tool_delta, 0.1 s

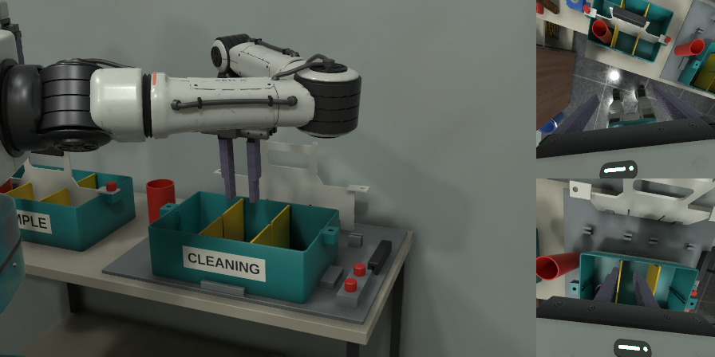R -54 414 1096, 2 100 7, 93 0 -38, 36. L -490 229 1050, 0 100 0, 100 0 7, 128. Base. Camera 1376, -1 33 94, 100 2 0

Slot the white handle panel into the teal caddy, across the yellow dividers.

R544509475500506500540 B500500500
